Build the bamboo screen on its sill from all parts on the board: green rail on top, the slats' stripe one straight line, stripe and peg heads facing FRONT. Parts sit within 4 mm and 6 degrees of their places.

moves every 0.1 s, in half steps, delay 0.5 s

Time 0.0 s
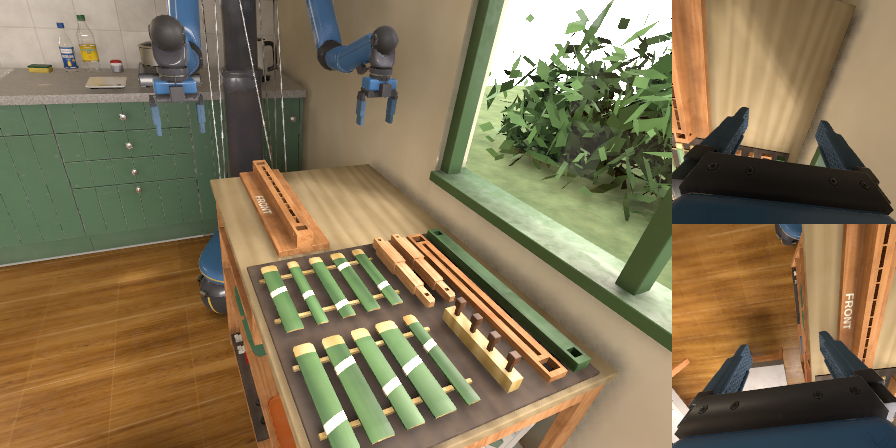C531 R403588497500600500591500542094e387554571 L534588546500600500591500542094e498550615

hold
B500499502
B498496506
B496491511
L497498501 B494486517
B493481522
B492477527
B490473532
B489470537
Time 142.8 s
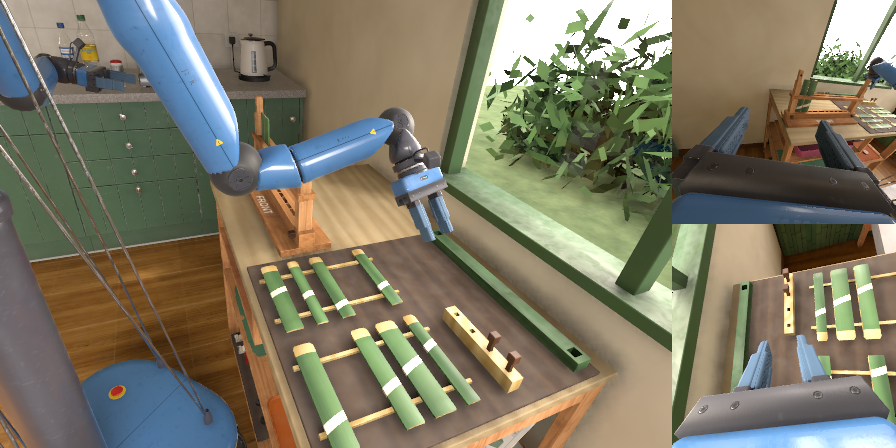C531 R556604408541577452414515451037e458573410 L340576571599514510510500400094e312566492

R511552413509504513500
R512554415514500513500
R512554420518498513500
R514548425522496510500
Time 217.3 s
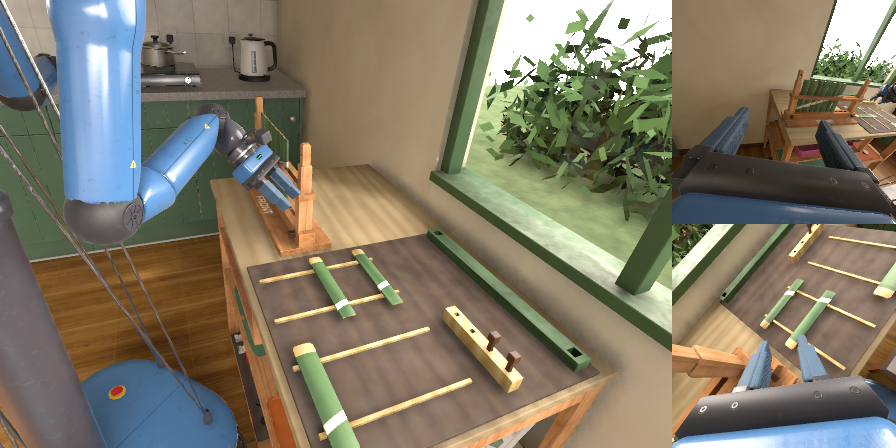C531 R481604439570570486464518408038e418575371 L340576571599514510510500400094e312566492

R570542466510526522500
R577544467512526523500
R581544467512524523500
R584540466513522524500
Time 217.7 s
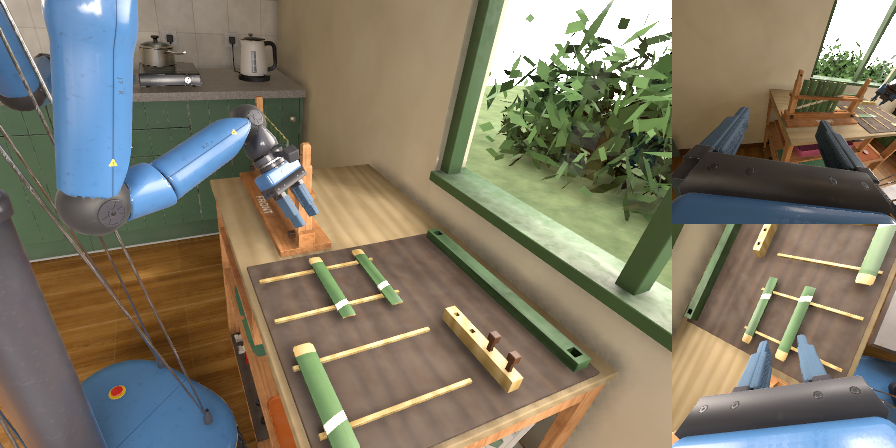C531 R491610429554582478442516420038e411576380 L340576571598514510510500400094e312566492

R584540466516520523500
R584540466519520522500
R580538468520518520500
R572532473521518516500
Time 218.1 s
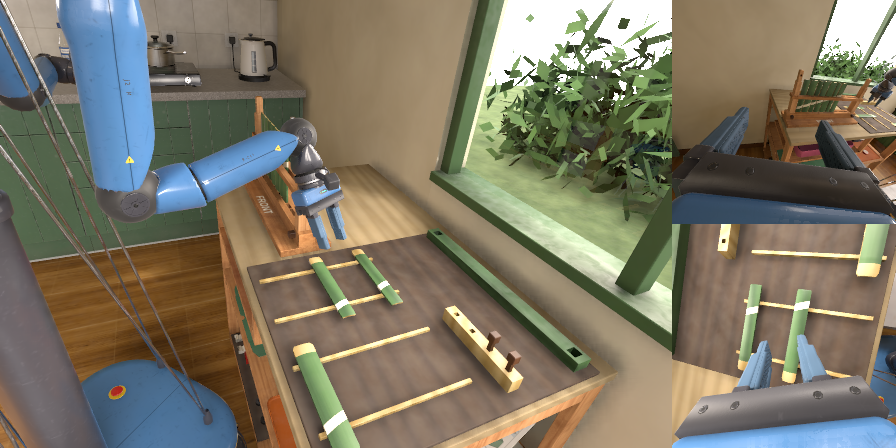C531 R506620422533591476425511435038e419579395 L340576571598514510510500400094e312566492

R558528478521516512500
R539520487516512507500
R521510492509508504500
R510504498504504502500
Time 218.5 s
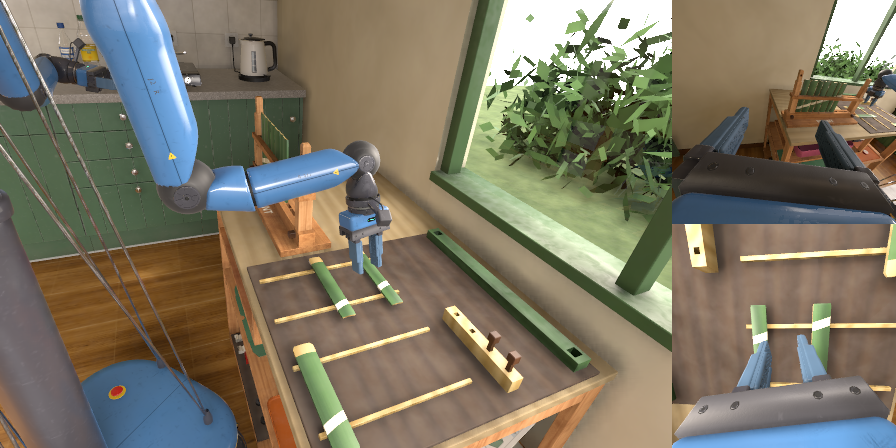C531 R525629414513598484414503449038e440578403 L340576571598514510510500400094e312566492

hold
hold
hold
R500514500
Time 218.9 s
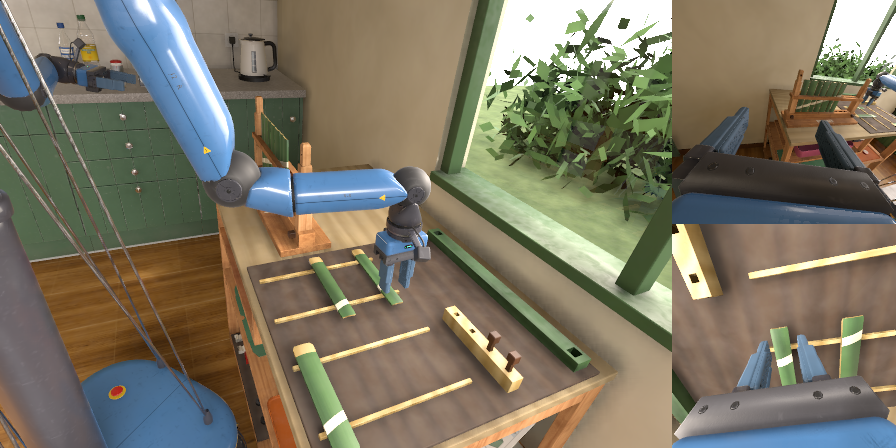C531 R538636409501600499408500460038e458573402 L340576571598514510510500400094e312566492

R500528500
R500536500
R500538500
R500530500
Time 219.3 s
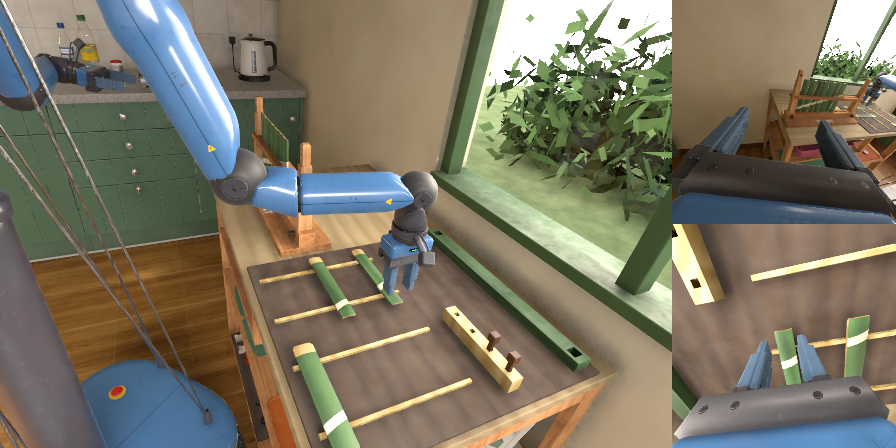C531 R539636409500600500408500462038e460573402 L340576571598514510510500400094e312566492

R500518500
hold
hold
R498500499500500500462
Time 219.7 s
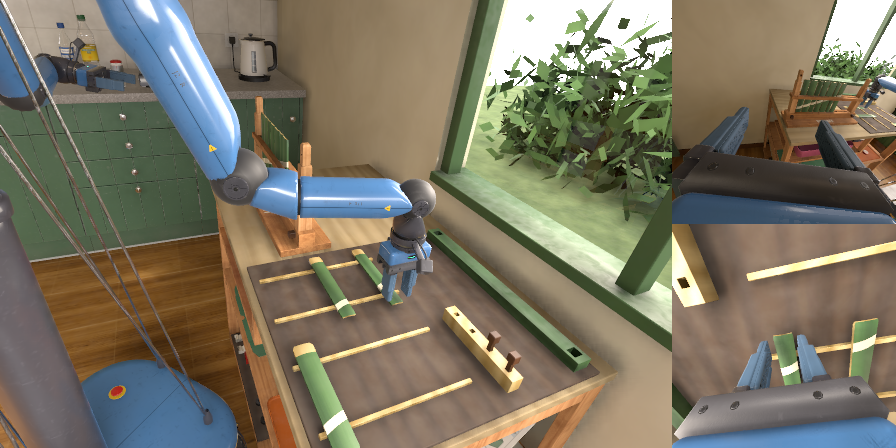C531 R539642409500600500408500462038e460572402 L340576571598514510510500400094e312566492

R498500499
hold
hold
hold
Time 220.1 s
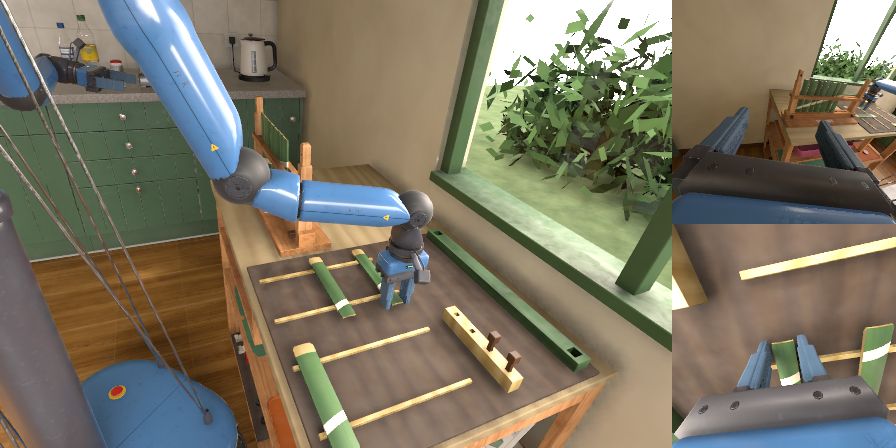C531 R539646409500600500408500462038e461572402 L340576571598514510510500400094e312566492

hold
hold
hold
R500492500
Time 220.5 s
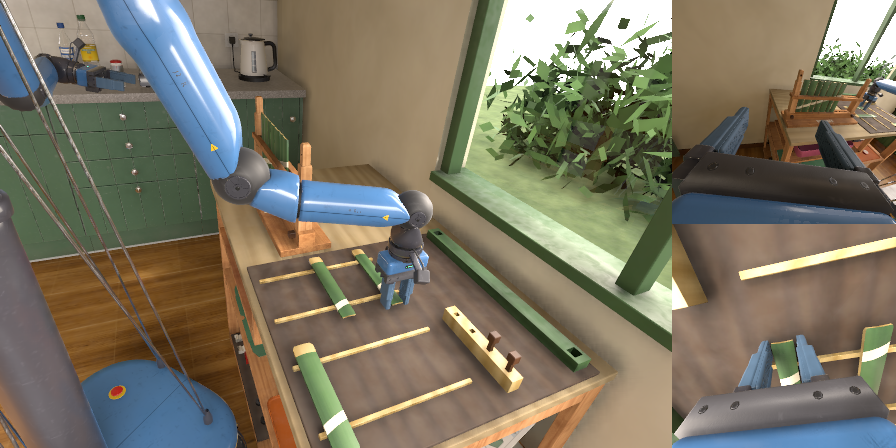C531 R539646409500600500408500462029e461572402 L340576571598514510510500400094e312566492

R500484500
R496472498497498497500
R492462499494496495500
R479452497489492491500
R470444497484486486500
R458438501481482483500
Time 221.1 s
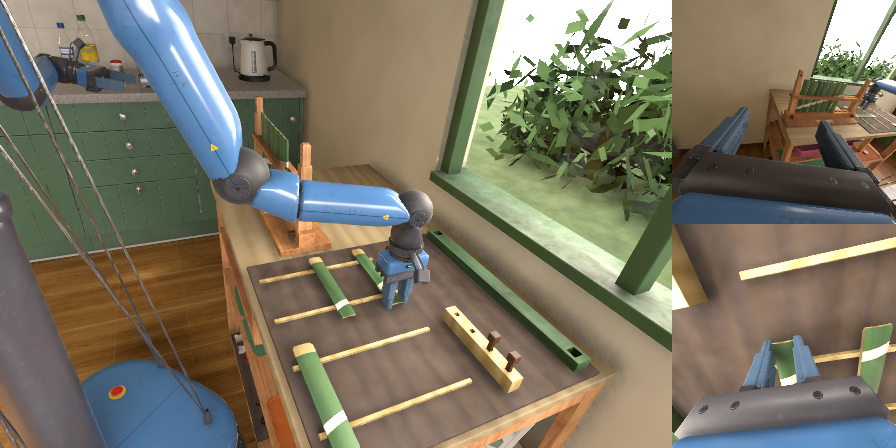C531 R539646409500600500408500462028e461572402 L340576571598514510510500400094e312566492

R451434502478482481500
R444430507478480481500
R441426513479478484500
R439426518479476484500
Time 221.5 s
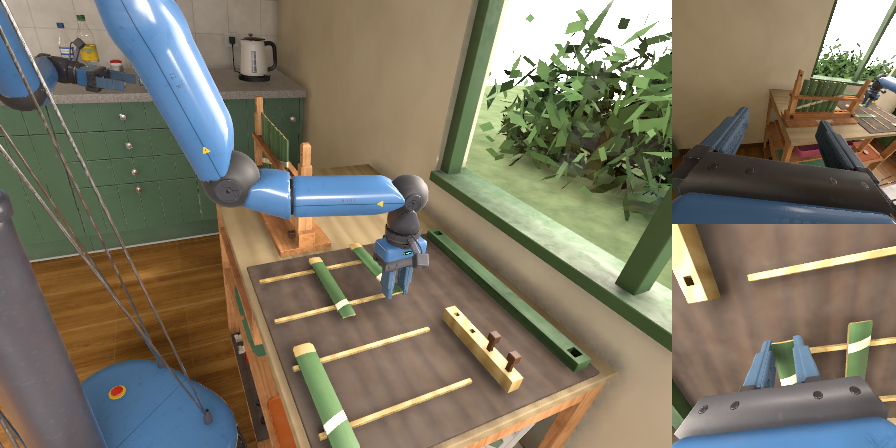C531 R537638409505600495409503459028e455574402 L340576571598514510510500400094e312566492

R435428523480476486500
R435430527482474487500
R438434531482474487500
R440438536482472487500
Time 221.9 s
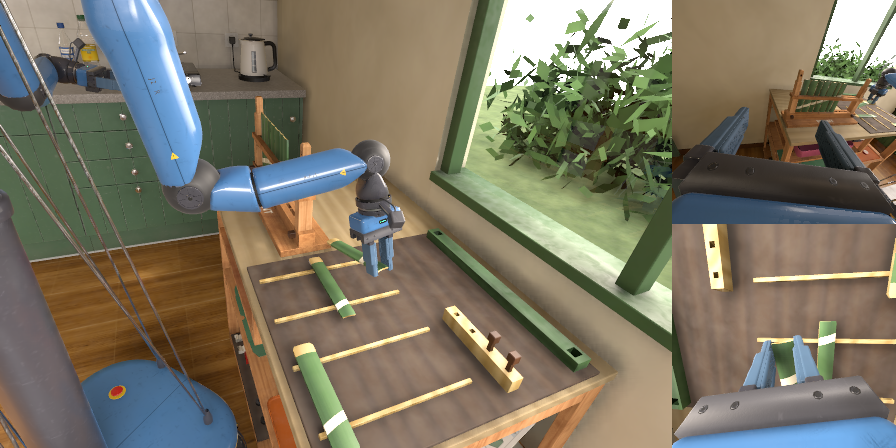C531 R527623410521596482417508445028e438578402 L340576571598514510510500400094e312566492

R442442541482472487500
R446446546484472486500
R450448547487472485500
R455452550489472482500
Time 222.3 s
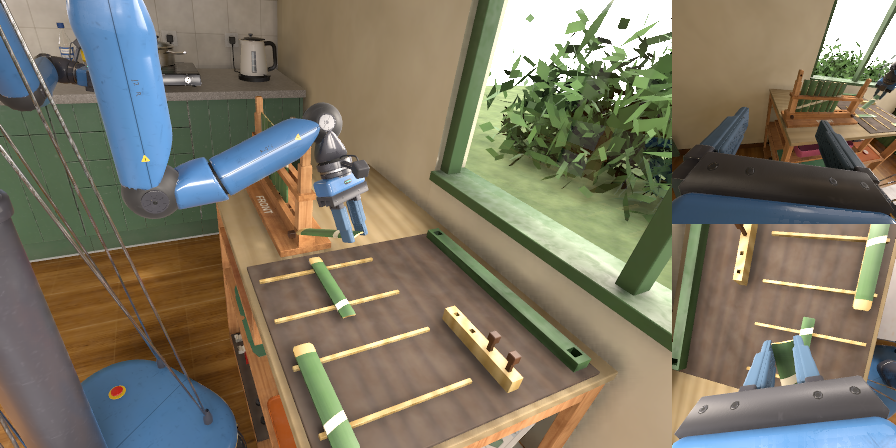C531 R513606415536589473430507429028e423579397 L340576571598514510510500400094e312566492

R459454552489472480500
R463454553493474477500
R465454557496476474500
R470456557499478473500
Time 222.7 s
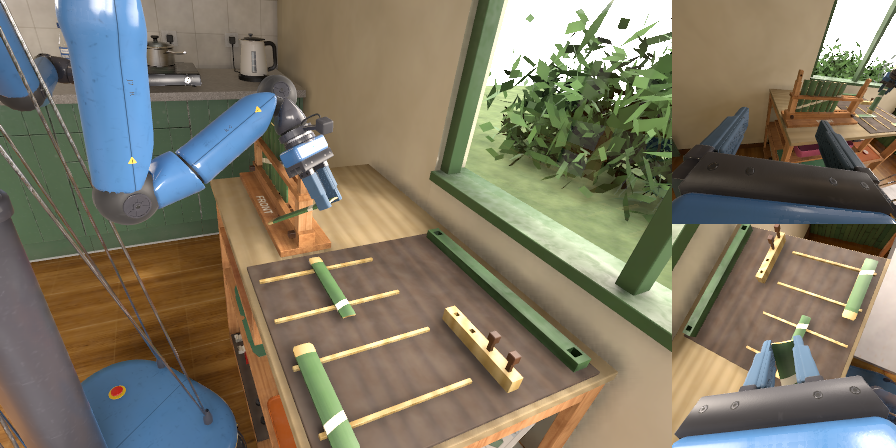C531 R500593424551581471447504416028e417578390 L340576571598514510510500400094e312566492

R472456556500478471500
R475454555504478471500
R477454555506480472500
R478454554508480473500
